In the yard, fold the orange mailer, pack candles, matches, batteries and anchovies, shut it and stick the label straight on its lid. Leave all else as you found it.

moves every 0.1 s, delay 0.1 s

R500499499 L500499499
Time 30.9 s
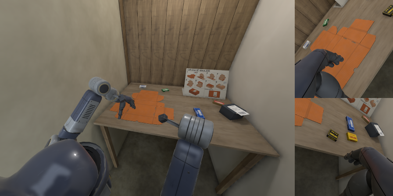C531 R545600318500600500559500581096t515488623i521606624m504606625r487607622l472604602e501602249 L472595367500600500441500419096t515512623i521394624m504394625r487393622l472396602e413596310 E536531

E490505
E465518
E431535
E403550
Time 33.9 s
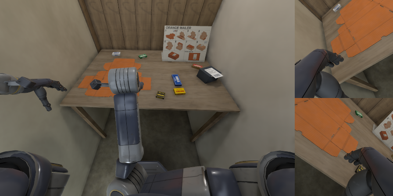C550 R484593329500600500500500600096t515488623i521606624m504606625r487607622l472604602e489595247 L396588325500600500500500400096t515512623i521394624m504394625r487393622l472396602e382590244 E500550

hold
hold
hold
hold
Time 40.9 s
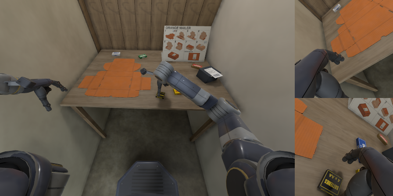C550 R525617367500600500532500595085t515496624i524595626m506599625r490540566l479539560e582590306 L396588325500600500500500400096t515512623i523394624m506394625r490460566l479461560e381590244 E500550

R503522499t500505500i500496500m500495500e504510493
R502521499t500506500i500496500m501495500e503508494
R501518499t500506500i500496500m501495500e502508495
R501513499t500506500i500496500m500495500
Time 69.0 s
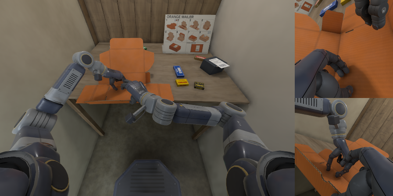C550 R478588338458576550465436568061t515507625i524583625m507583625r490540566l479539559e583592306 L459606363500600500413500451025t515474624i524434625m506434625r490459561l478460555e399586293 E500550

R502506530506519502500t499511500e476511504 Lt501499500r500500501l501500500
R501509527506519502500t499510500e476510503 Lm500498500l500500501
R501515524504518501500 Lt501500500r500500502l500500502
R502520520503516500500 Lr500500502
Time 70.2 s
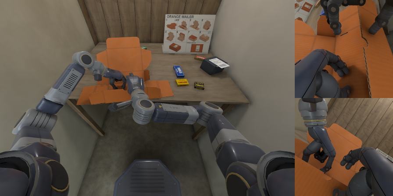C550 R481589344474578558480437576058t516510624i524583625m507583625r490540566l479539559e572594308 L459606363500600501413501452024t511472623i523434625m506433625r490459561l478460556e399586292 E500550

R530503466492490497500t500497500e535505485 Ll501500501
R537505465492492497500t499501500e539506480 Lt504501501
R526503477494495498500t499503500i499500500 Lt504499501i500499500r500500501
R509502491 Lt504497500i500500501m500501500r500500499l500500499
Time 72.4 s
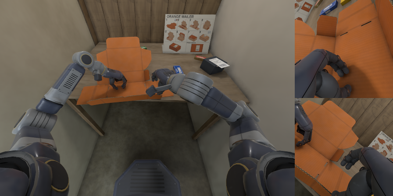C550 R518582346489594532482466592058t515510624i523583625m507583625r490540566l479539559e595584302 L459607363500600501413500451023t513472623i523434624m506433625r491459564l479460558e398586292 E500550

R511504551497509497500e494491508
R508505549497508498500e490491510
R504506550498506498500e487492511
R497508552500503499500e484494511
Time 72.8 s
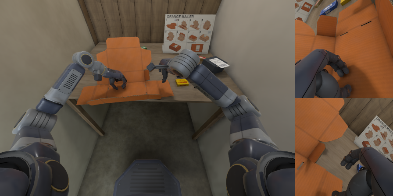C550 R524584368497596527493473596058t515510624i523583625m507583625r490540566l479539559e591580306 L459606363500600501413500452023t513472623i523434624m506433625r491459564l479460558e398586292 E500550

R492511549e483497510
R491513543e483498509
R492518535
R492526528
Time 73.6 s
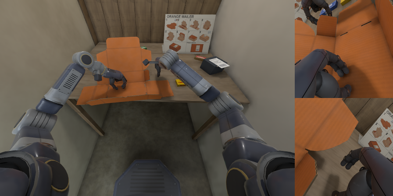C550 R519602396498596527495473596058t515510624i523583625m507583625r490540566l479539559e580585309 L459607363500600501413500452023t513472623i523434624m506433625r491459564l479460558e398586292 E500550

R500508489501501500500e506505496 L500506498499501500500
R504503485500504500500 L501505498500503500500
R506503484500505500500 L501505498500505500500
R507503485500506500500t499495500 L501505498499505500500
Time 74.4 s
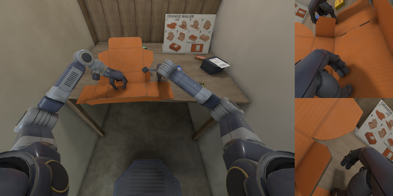C550 R523605385501596528507472596053t516514624i523583625m507583625r490540566l479539559e584589306 L460606362500600500407501462025t516473624i523433625m506433625r491459564l479460558e400585294 E500550

R504501490t498491500 L501507496
R503499496t497491500 L500509498
R504490498t497491500 L500510499i501499501
R506476494e504486504
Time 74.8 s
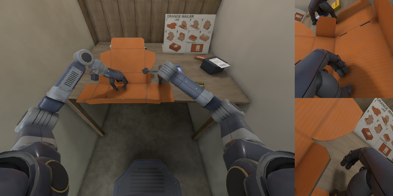C550 R524604383502596527509473596057t515511624i523583625m507583625r490540566l479539559e585589306 L460606362500600501406500465025t515473624i523433625m506432625r491459564l479460559e400585294 E500550

R507467487t499498500e507483504
R508467481t501504500e507486502 L500510499499501500500
R505476476t501505500e507493499
R501488472501499500500t501504500e508500496
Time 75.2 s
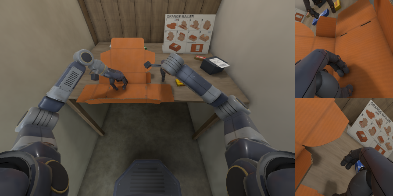C550 R527590375502596528509472596060t514508624i523583625m507583625r490540566l479539559e588584306 L460607362500600500406500466025t516473624i524433625m506433625r491459564l479460559e400585294 E500550

R498497465503497501500e510508491
R496501457504494501500t501501500e511513487
R494501450505492502500e514516483
R492501443506490503500e514518481
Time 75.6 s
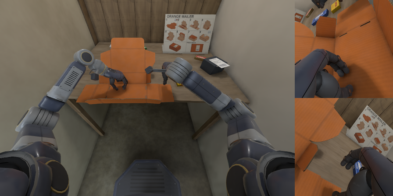C550 R526589360499594533504467594058t515510624i523583625m507583625r490540566l479539559e594588301 L460607362500600500406500466025t516473624i524433625m506433625r491459564l479460559e400585294 E500550

R490503436508488504500e513522477
R488505430509486504500e512524474
R489503443506489504500e507518481
R494501472502494502500e502508492
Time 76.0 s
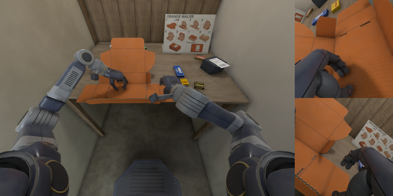C550 R521590331486589544489455588058t515510624i523583625m507583625r490540566l479539559e598597292 L460607362500600500406500466025t516473624i523433625m506433625r491459564l479460559e400585294 E500550

R497501493e500502499 Lr500500501
R499501500
R499501501500500500500
hold
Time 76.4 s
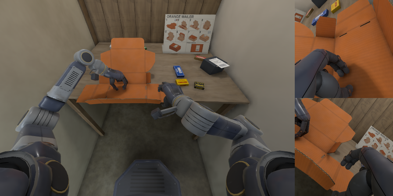C550 R520591329485589543487455588058t515510624i523583625m507583625r490540566l479539559e598598291 L460607362500600500406500466025t516473624i524433625m506433625r491459565l479460559e400585294 E500550

R500500500
R495504502t500495500i500505500m500505500
R486511505500499500500
R482514509500497500500
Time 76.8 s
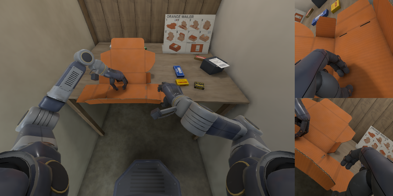C550 R517593330484589543487455588065t515507624i523587625m507586625r490540566l479539559e597599292 L460607362500600500406500466025t516473624i524433625m506433625r491459565l479460559e400585294 E500550

R485512512500497500500
R490505518499497500500e500497502
R494498525499496500500e503492504
R497494531498496500500e504489505
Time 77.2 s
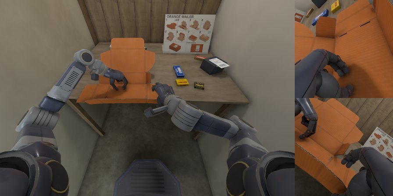C550 R513596338483589542482456588068t515505624i523588625m507588625r490540566l479539559e596598293 L460607362500600500406500466025t516473624i524433625m506433625r491459565l479460559e400585294 E500550

R498492533498495500500e503489506
R494493531499493500500e502489506
R489495527500491500500t499503500
R482497521500490500500
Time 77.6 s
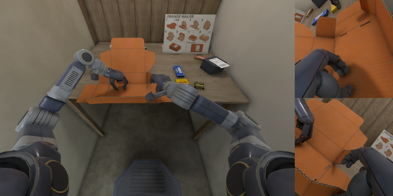C550 R510593350480590538474458587070t515503624i523588625m507588625r490540566l479539559e597593296 L460607362500600500406500466025t516473624i524433625m506433625r491459565l479460559e400585294 E500550

R476499514500489500500t500504501
R472499506501488501500
R471499497501489501500
R471499489502490501500e488496509
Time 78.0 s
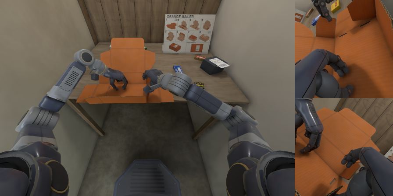C550 R498592354473590533459458581066t514507625i523588625m507588625r490540566l479539559e593592300 L460607362500600500406500466025t516473624i524434625m506433625r491459565l479460559e400585294 E500550

R470499484502491501500e489497509
R473499484502492501500
R480498487501494501500t501499500
R494498495501497501500
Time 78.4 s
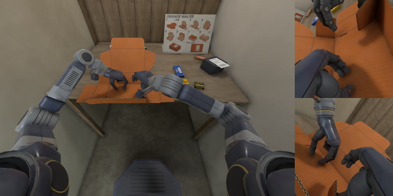C550 R488591348468589532450455574066t514507625i523588625m507588625r490540566l479539559e588591303 L460606362500600500406500466025t516473624i524433625m506433625r491459565l479460559e400585294 E500550

R512497504
R528496505500503500500t502499499
R537493496499510500500e520500486
R540491489499515500500e518499487
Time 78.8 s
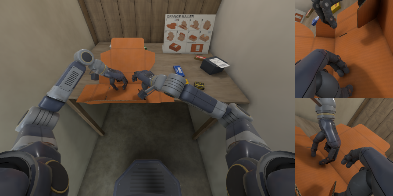C550 R497590348470589534454455577066t516506624i523588625m507588625r490540566l479539559e594591299 L460607362500600500406500466025t516473624i524433625m506433625r491459565l479460559e400585294 E500550

R541491487499516500500t500499500e516498488
R532494490499513499500
R515497495
Rt499500500
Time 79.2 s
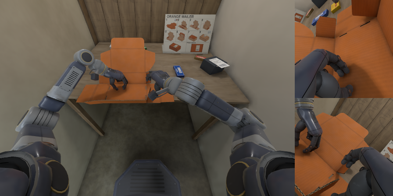C550 R509587344476589538468456584068t516505624i523588625m507588625r490540566l479539559e599591295 L460606362500600500406500466025t516473624i524433625m506433625r491459565l479460559e400585294 E500550

hold
R500500500
R512502495501506500500
R532505486504516500500
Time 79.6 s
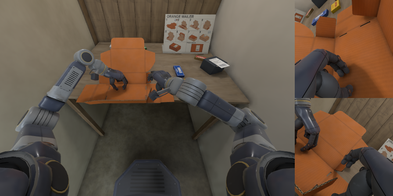C550 R510587344477589538469456584067t515505624i523588625m507588625r490540566l479539559e600591294 L460606362500600500406500466025t516473624i524433625m506433625r491459565l479460559e400585294 E500550

R543509480506522500500
R542512481506523499500e509514479
R534515485506521499500e506511483
R526517489506518499500
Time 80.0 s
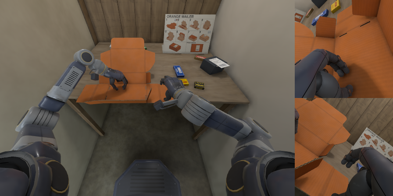C550 R529592336493585552498447585067t515505624i523588625m507588625r490540566l479539559e604598285 L460607362500600500406500466025t516473624i524433625m506433625r491459565l479460559e400585294 E500550

R518522494505516499500
R512529498505515498500
R507531501505513498500e495510494
R504529503504510499500e497507496
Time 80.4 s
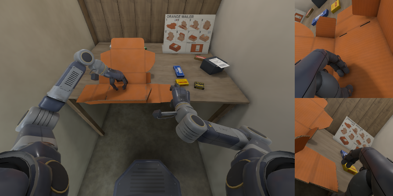C550 R536601335505581559514441580067t515505624i523588625m507588625r490540566l479539559e603604280 L460607362500600500406500466025t516473624i524433625m506433625r491459565l479460559e400585294 E500550

R502521513503506499500e498504499
R500510528502503499500e498500504
R499496530502500499500e498495508
R500482516e498494510
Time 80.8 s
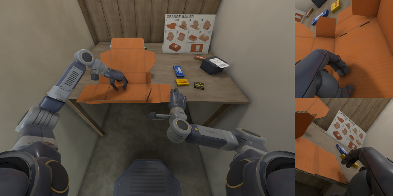C550 R537608343511578562520438576067t515505624i523588625m507588625r490540566l479539559e602604282 L460607362500600500406500466025t516473624i524434625m506433625r491459565l479460559e400585294 E500550

R499472505500501501500e493495515
R497466503499503502500e485494523
R493465504499503502500e479491528
R489466505499503503500e476489531
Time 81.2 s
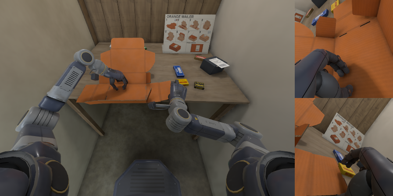C550 R536596346511579561522438576070t515503624i523588625m507588625r490540566l479539559e596601291 L460607362500600500406500466025t516473624i524433625m506432625r491459565l479460559e400585294 E500550

R486470504499502504500t501504501e475488529
R482476503498500504500e476489524
R477481502498497504500t502505501e477490520 L499510498
R472486501498495505500t502505501e478492517
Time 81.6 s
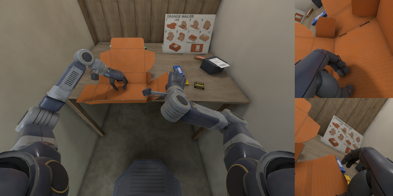C550 R528583347505581559526442577069t513504624i523588625m507588625r490540566l479539559e585596302 L460607362500600500406500466025t516473624i523433625m506432625r491459565l479460559e400585294 E500550

R472494497500491505500t503505501
R475502489504487503500
R480508482505487503500t503503500
R482510479505489503500t500499499i501499500
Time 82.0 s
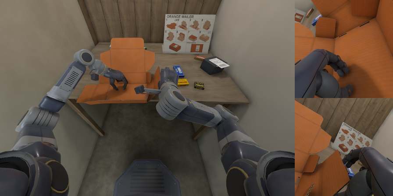C550 R517583343491579561517441579065t516508625i523589625m507588625r490540566l479539559e583598301 L460607362500600500406500466025t516473624i524433625m506432625r491459565l479460559e400585294 E500550

R482511478504493503500t499497499
R482513476503499504500e487508500
R482513477502503504500i501499500e476509504
R482511481502506503500e466515502
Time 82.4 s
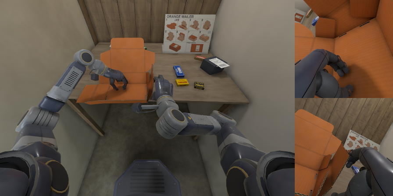C550 R510587334485575564516438577067t515506624i523589625m507588625r490540566l479539559e578603300 L460607362500600500406501466025t516473624i524433625m506432625r491459565l479460559e400585294 E500550

R481507488503507501500e462516499
R480503496504507499500i501498500e464515497
R483500505506505497500e475513493
R490498511508502496500i500497501e491511492
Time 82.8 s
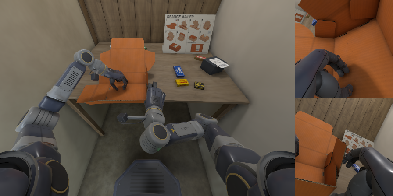C550 R502589331491571569524434571068t515506624i524589625m507588625r490540566l479539559e563610299 L460607362500600500406501466025t516473624i524433625m506432625r491459565l479460559e400585294 E500550

R495496514508500495500e501509492
R496495515506498494500e504508491
R496496513503493494500i501501500e511506491
R497498509500486494500t501502501
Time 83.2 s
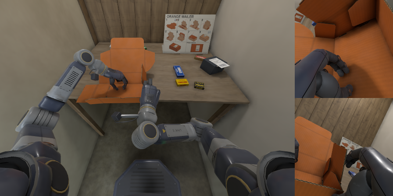C550 R500587337495565576518426565068t514504624i523586626m507588625r490540566l479539559e565613296 L460607362500600501406501466025t516473624i524433625m506432625r491459565l479460559e400586294 E500550

R497500506498479494500i501502500
R496501504497473494500t501504501
R495502503495471494500t501505501i501502500e550488489
R495502503493473493500t500505500i501500499m500498500e545480496
